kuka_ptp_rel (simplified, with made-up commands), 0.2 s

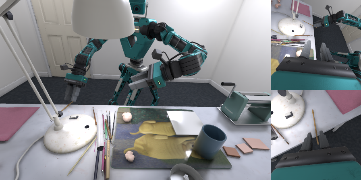R joints 64 -11 -69 39 -142 48 26, 651 113 31, 57 30 -76, 46 -89 0, 26. L joints 42 69 -33 70 -50 78 -60, 505 397 182, 36 -79 -49, -80 -53 27, 35. Torso joints 129. Camera 845 673 394, -69 -54 -49, -65 76 8

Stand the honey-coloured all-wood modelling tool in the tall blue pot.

R: PTP_REL {A1 -0.50, A2 -1.43, A3 -0.27, A4 -3.46, A5 0.21, A6 -2.28, A7 -0.98}
L: PTP_REL {A1 0.01, A2 -0.08, A3 -0.02, A4 -0.16, A5 -0.02, A6 0.05, A7 -0.10}
